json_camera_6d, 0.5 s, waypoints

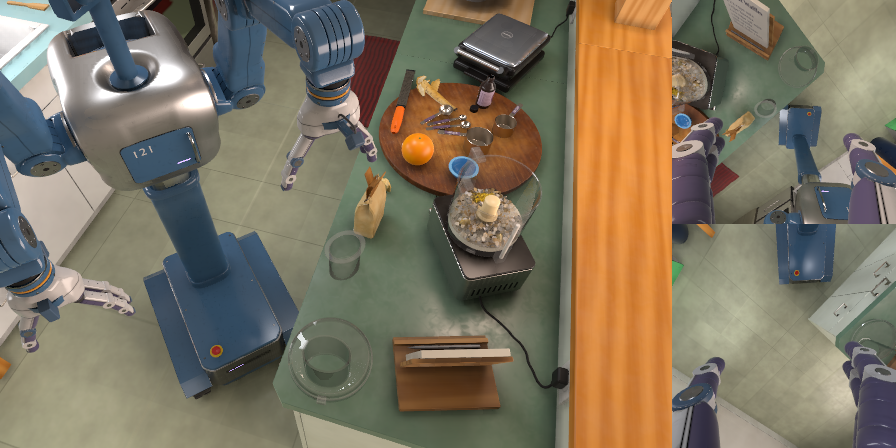R -409 159 772, 0 58 81, 88 -38 28, 126, tips 0 -75 146, 12 74 147, -12 74 147. L -11 -94 783, -1 58 82, -88 38 -28, 126, tips 0 75 145, 12 -74 147, -12 -74 147. Camera 1101, 0 -58 -81
{"right": {"position": [-0.409, 0.159, 0.772], "rotation": [-0.474, -0.719, 0.509, 0.880, -0.385, 0.278], "gripper": 0.126, "thumb": [0.000, -0.075, 0.146], "index": [0.012, 0.074, 0.147], "middle": [-0.012, 0.074, 0.147]}, "left": {"position": [-0.011, -0.094, 0.783], "rotation": [0.473, 0.720, -0.507, -0.881, 0.383, -0.278], "gripper": 0.126, "thumb": [0.000, 0.075, 0.145], "index": [0.012, -0.074, 0.147], "middle": [-0.012, -0.074, 0.147]}}

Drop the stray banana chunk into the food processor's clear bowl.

{"right": {"position": [-0.409, 0.159, 0.771], "rotation": [-0.475, -0.717, 0.511, 0.880, -0.385, 0.278], "gripper": 0.126, "thumb": [0.000, -0.075, 0.146], "index": [0.012, 0.074, 0.147], "middle": [-0.012, 0.074, 0.147]}, "left": {"position": [0.011, -0.104, 0.823], "rotation": [0.463, 0.761, -0.454, -0.885, 0.377, -0.273], "gripper": 0.107, "thumb": [0.000, 0.062, 0.146], "index": [0.012, -0.061, 0.147], "middle": [-0.012, -0.061, 0.147]}}
